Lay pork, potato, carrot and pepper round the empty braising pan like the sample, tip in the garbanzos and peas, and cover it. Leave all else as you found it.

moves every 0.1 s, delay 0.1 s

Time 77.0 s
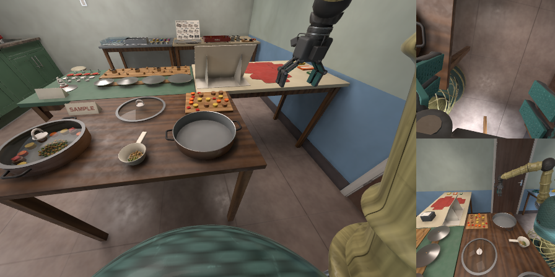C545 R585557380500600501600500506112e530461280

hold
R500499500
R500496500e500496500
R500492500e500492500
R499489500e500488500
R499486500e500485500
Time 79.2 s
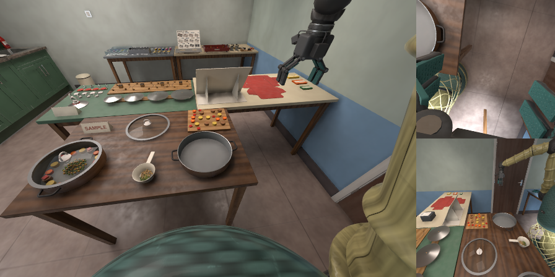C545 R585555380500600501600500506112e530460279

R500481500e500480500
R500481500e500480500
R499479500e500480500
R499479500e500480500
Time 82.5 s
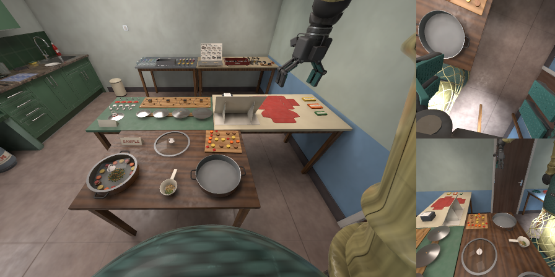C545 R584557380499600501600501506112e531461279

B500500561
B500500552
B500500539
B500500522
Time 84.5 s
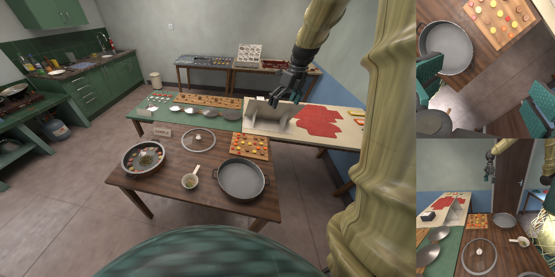C545 R591590398499600500594501534112e545469303

R509546525501488499460
R508546525501488499460
R508546525501488500469e520528534
R508546525501488500500
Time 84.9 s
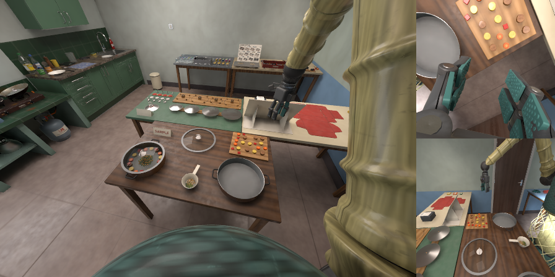C545 R595610409500600500586500551042e556480318

R509547525501488500500
R509547525500489500500
R508546526501489500500
R508546526501488500500
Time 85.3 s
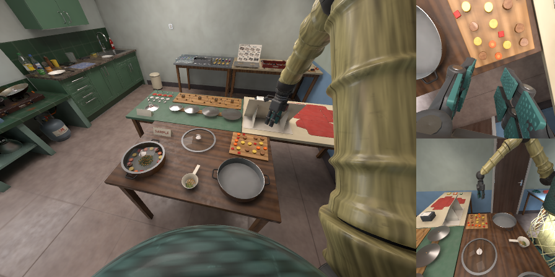C545 R598631420499600499576501565039e565494333

R508546525501489500500e515540528
R509546525501490499500
R508546525501491499500
R508547525501492500500
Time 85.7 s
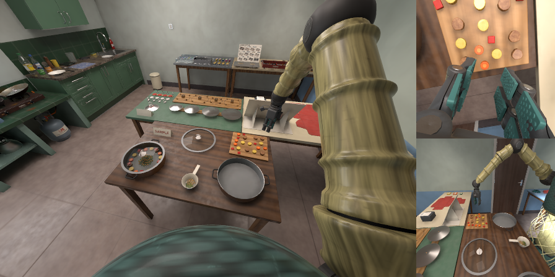C545 R602652432500600499564501576039e572512346

R509547525501493500500
R508547525501494500500
R507544524501496500500
R505536519
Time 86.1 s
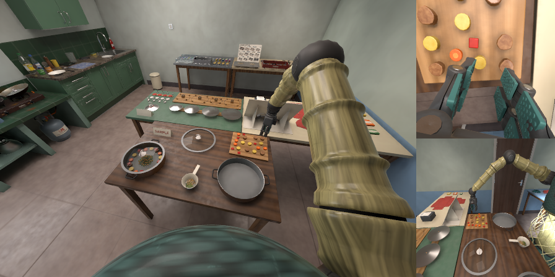C545 R606673442500600499557501582039e578533355

R504525513
R502512507
hold
hold
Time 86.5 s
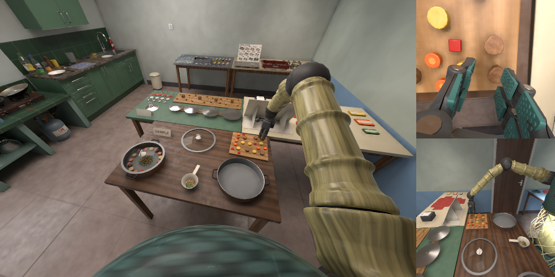C545 R607683447500600500556501583039e580548359

hold
hold
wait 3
R499499500
hold
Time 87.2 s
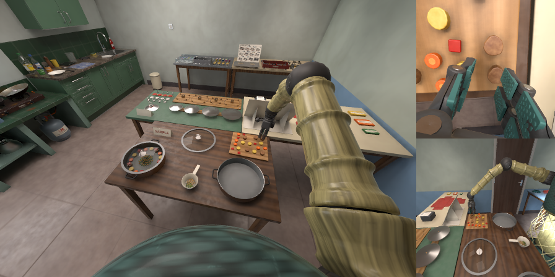C545 R607682448500600500556500583039e580547359

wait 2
R505503506
R511508511
R510516510e504525505
R506519507e500523505
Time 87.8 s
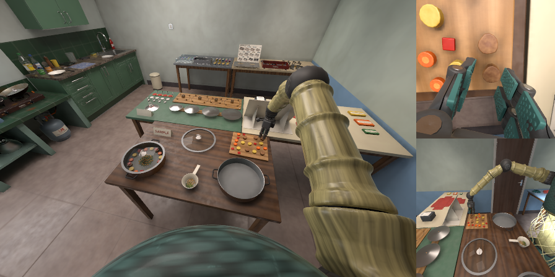C545 R610684450500600500556500583039e582552360

R501519502
R499515500
R500508499
hold
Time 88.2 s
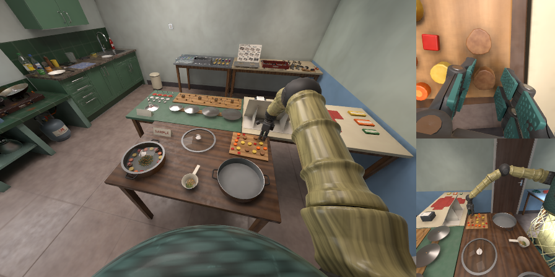C545 R611692452500600500556500583039e582560362

R500500500
R499500500500500500488
hold
hold
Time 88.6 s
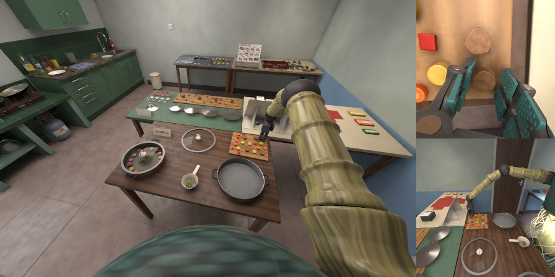C545 R611693452500600500556500583038e582561362

hold
hold
R499499499500500500497
hold
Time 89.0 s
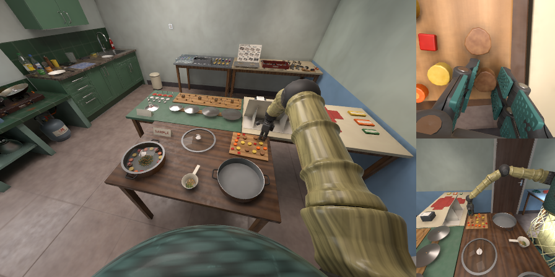C545 R611693452500600500556500583029e582561362

hold
hold
R500486500
R499472499
R496462494500499500500
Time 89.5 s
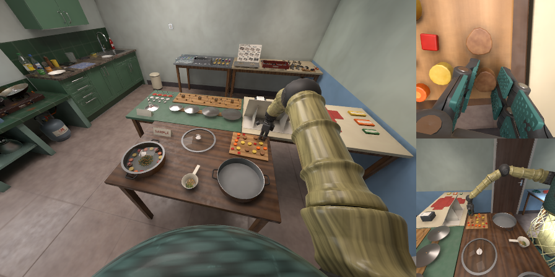C545 R611691451500600500556500583029e582559361

R492463487499498500500
R485474475499497500500
R479488463498496500500
R475496456497494501500
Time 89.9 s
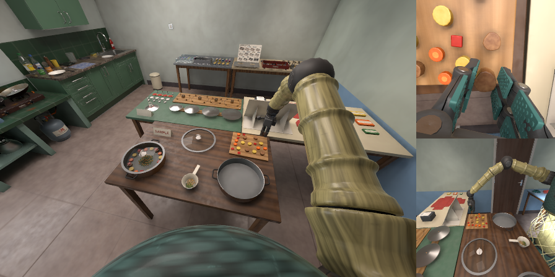C545 R608677446500600500554501584029e580542358

R473498454497494501500e489468489
R473500454497494501500e487471490
R472500454497494501500e489473490
R472500453497494501500e490475489
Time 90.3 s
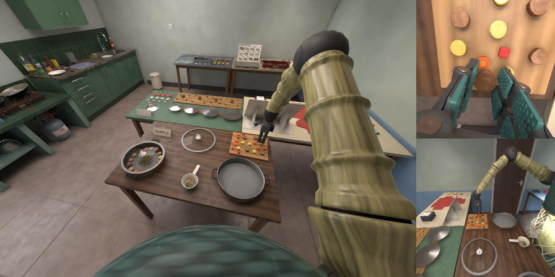C545 R597676426499600496546504589029e575527353

R473501453497494501500e490478490
R473500454497494501500e490479490
R473500454498494501500e490480490
R473501453497495501500e490483491
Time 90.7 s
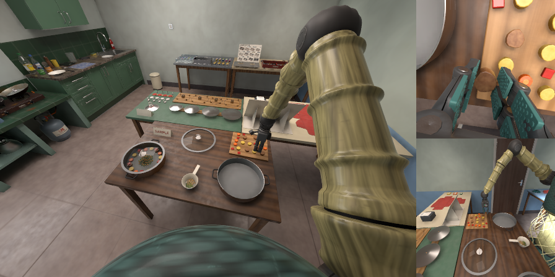C545 R585676406498600493538507592029e571516348

R473500453497495501500e490485492
R473500454497494501500e489485492
R473501454497494501500e489487493
R473500454497494501500e488488493
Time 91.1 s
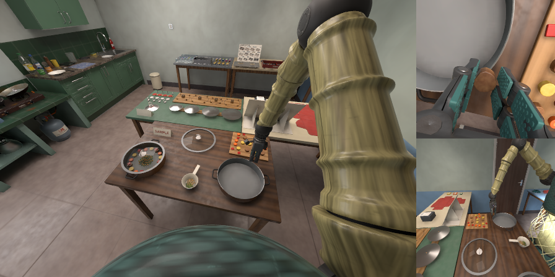C545 R573677385498599490530510595029e566509344

R473500454497494501500e487489493
R473500454498494501500e487491494
R473500454498494501500e486492494
R474500454497495501500e486494495
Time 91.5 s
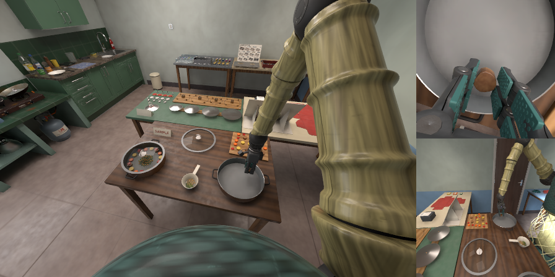C545 R562677364498599487521513597029e560504341

R475501457497495501500e486496497
R480500465498495501500e488497498
R485500475498497501500e492498498
R492500487499499501500e497499499
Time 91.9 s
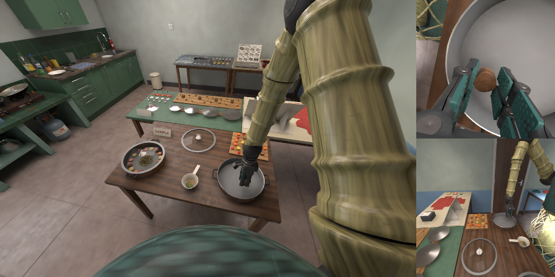C545 R551678346499599484513516598029e554502339

hold
hold
hold
R500512497
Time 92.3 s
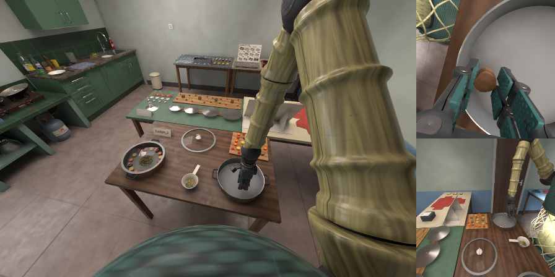C545 R549678342498599483512517598029e552501339

R499524494
R499531494
R499531494
R499525493
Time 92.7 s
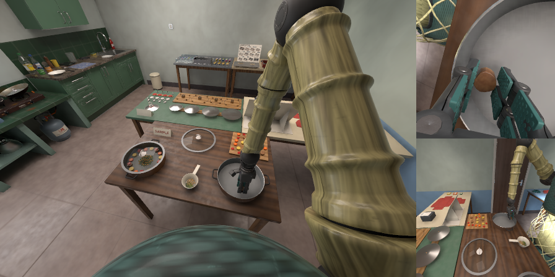C545 R549686341498598483511518598029e553510345

R499517495
R499509497
R500503499
hold
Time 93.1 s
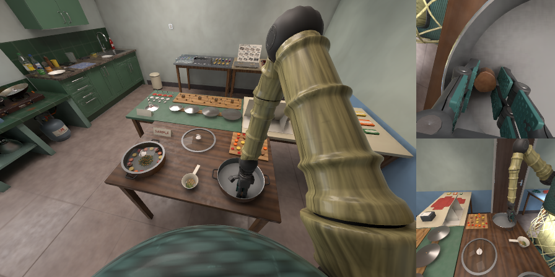C545 R549695339498598483511517598029e552518350

hold
R500499500500500500507
hold
hold
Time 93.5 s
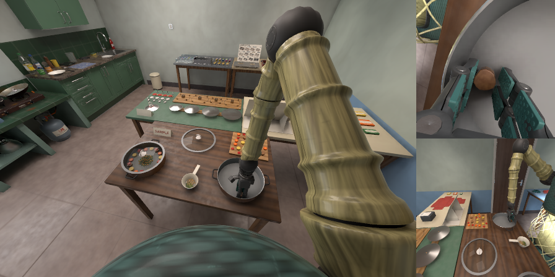C545 R549695339498598483511517598037e553518350

hold
R499498500
R499487500
R500474501
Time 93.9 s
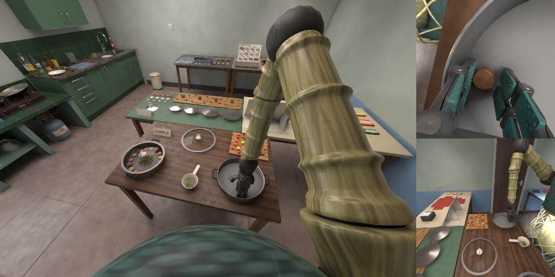C545 R549694339498598483511517598036e553518349

R502463505
R504461510
R510472519500499500500
R517486527501498500500e509489492
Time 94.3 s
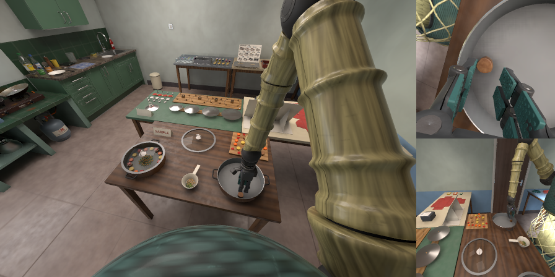C545 R550679342498599483511517598036e554504341

R524497535502497500500
R528502539502497500500
R529504541502497500500
R530505542503497500500
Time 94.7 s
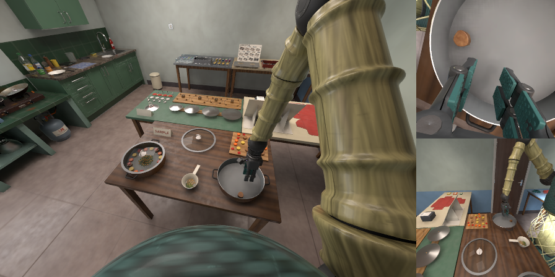C545 R561677358498599485507515599036e561502340

R530505541503497500500
R530504541503497499500
R529504541503497499500
R529505541503496500500e517515507
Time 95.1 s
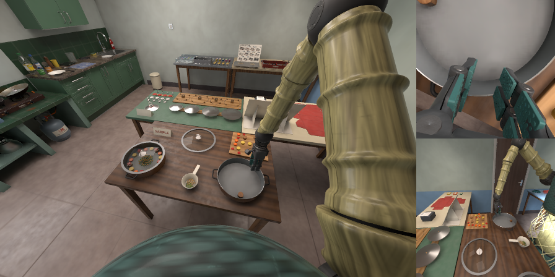C545 R574679376499599489503511599036e571507343

R529505541503497500500e518516507
R529504542503497499500
R529504542504497499500
R529504541504497500500
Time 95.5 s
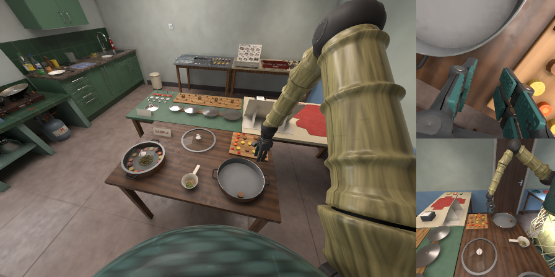C545 R587681395500600493497507600036e579515346

R529504540503497500500
R530504541503497500500
R529505541503497500500
R527504539503497500500e514523507
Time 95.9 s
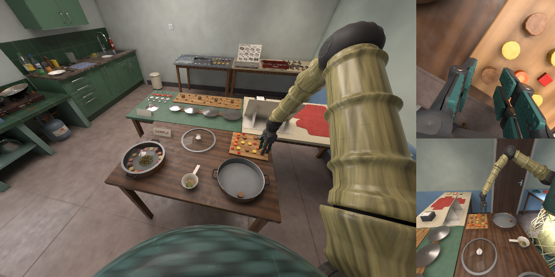C545 R601683413499600496493504600036e589524349

R522503531503498499500e510519505
R515502522503498499500e508514503
R507500511
R501499503501500500500
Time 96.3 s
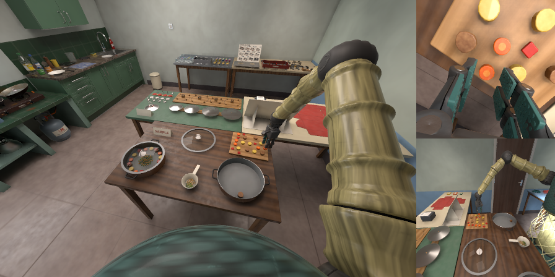C545 R609684425500600500489500599036e595533351

hold
hold
R499509499
R500518499
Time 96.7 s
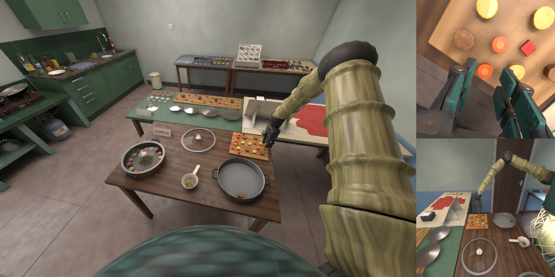C545 R609684426500600500490500599036e595533351

R500521500
R500518500
R499510499
hold
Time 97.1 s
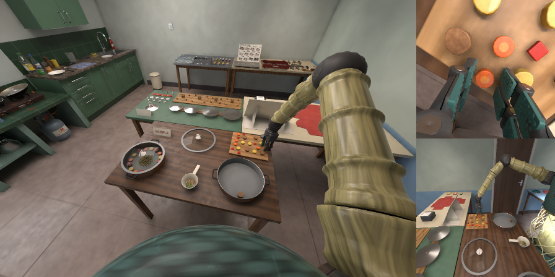C545 R609693425500600500490500599036e595540353

hold
R499499500500500500487
hold
hold
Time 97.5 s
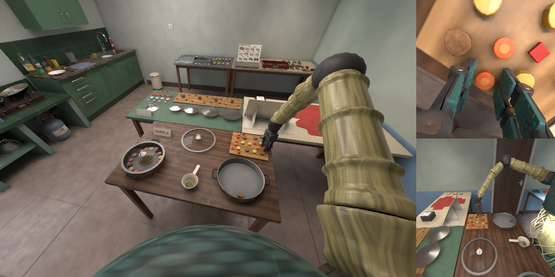C545 R609693426500600500490500599030e596540353

hold
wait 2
R500486499
R499473498
R493466492500502500500
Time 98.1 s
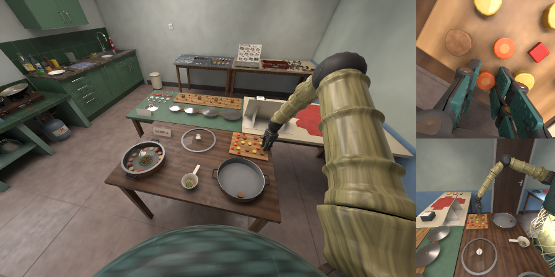C545 R609691425500600500490500599025e596538352

R486469484499503500500
R477480474498505500500
R470492465497508500500e477475495
R466498461497508501500e474478496
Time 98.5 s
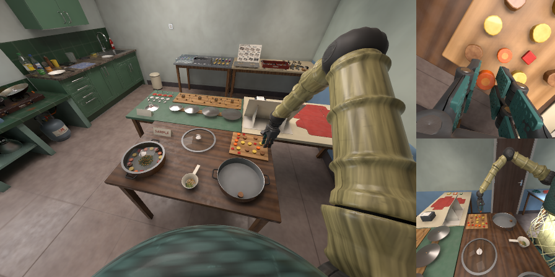C545 R604679419500600499494501600025e592525348

R465499460497508501500e476480496
R465499460497509500500
R465499460497509501500
R465500460497508501500
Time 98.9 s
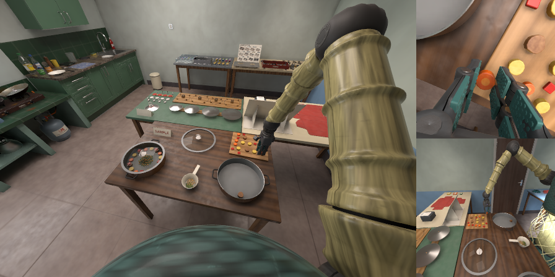C545 R589679401499600496508505600025e581516346

R466500460497508501500
R466499461497508501500
R466499460497509501500
R466499460497509501500
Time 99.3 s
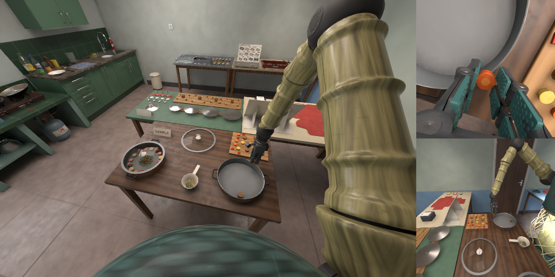C545 R574679384497600492520508598025e572510344

R465500460497508501500
R465500460497508501500
R466499461497508501500
R466499461497508501500e478494496
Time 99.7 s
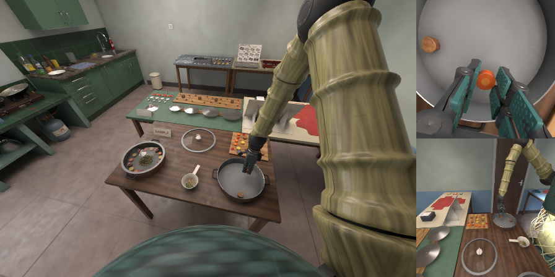C545 R559679366494599489532512594025e563505342

R466501461497508501500e478497498
R469509464497508500500e485505503
R474517469498506501500e492515510
R483528478498504501500e497526517
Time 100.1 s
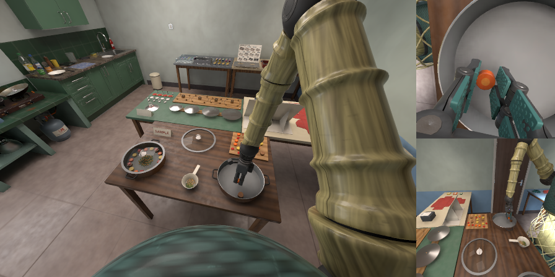C545 R544680349493599486544516588025e554504342

R490533488
R494529493
R497520496
R499510498
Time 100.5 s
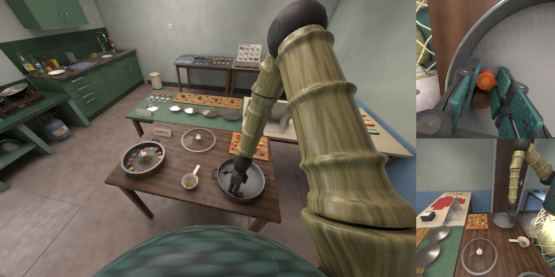C545 R539693342491598485547518586025e552516348

hold
hold
R500499500500500500506
hold
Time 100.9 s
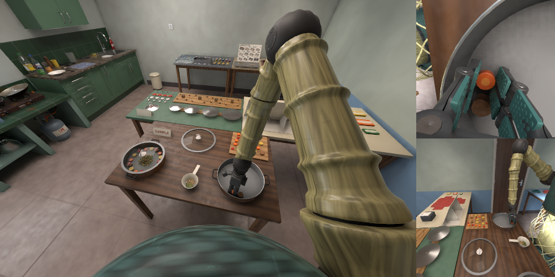C545 R538696341491598485547518587025e553519350

hold
hold
R500498500
R500487500
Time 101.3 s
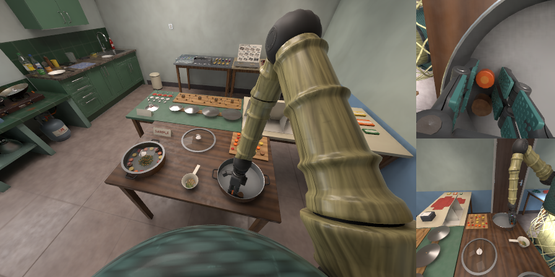C545 R538696341491598485547518587031e553519350

R501474501
R502463504
R505460509
R509470518501499500500
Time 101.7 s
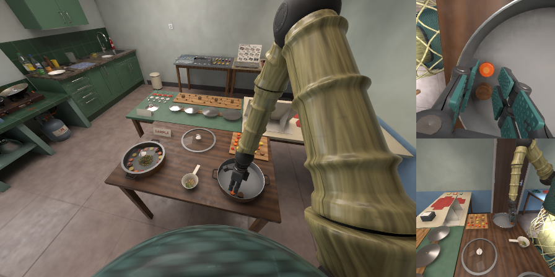C545 R539683343491598485547517587031e553509344

R513484528501497500500
R517496537501496499500
R520502544502496499507e500506505
R521505546502495499500e503511508
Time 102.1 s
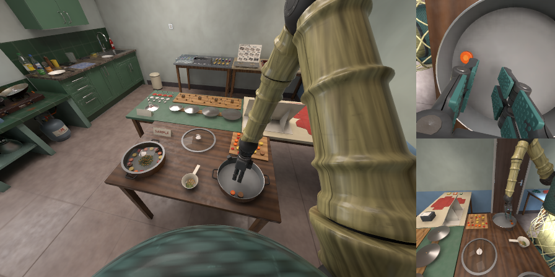C545 R546677356492599487543515589032e554502339

R521505546503495499500e506513509
R521505546503495499500e507513510
R521504547503495499500e508514510
R521505546503496498500e508516510
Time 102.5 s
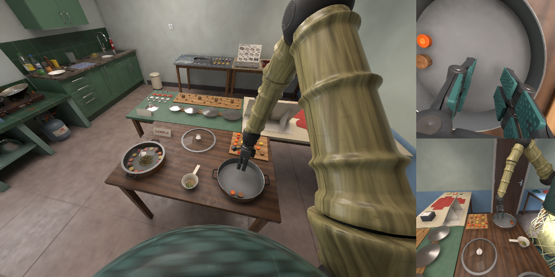C545 R555679377494599489536512593038e557507343

R521505546503496498500e509517510
R521504545503495499500e510517510
R521504546503495499500e510518510
R521505546503495499500e510521511
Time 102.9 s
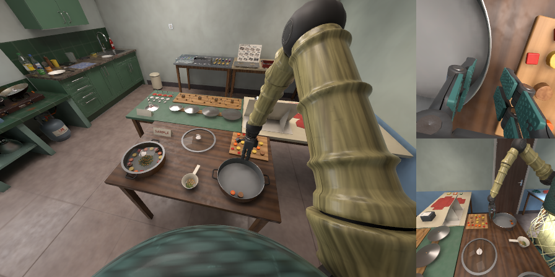C545 R564681398497600493530508595038e561515348

R521504546503495499500
R521504546503495499500
R521504546503495499500
R520505545503496499500
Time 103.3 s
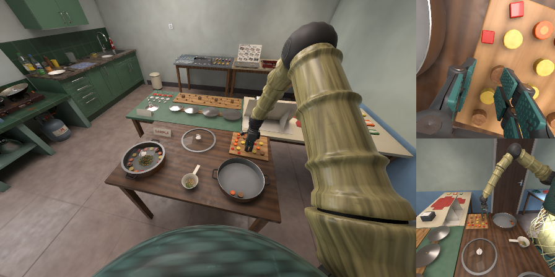C545 R574683418498600496522505597038e566524353

R519505543503496499500
R515503535503496499500
R511502525503497499500
R505500512
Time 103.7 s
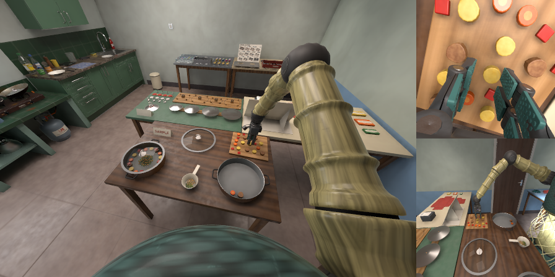C545 R582684435500600499516501599038e571535357

R501500503
hold
hold
hold
